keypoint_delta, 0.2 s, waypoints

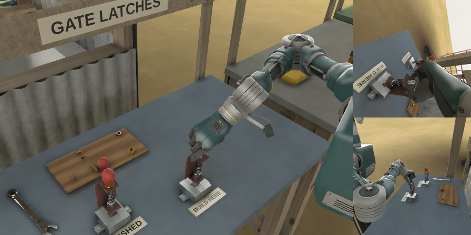R 93 684 717, -34 91 25, -64 -3 -77, 17, tips 16 25 124, 16 69 125, 7 45 63, -10 43 56, -22 42 51. Base. Camera 837, 3 61 79, 100 -5 0

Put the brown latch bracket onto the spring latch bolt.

R494499506490500488509501511t503532488i503470488m500500500r500500500l500500500 B500500500
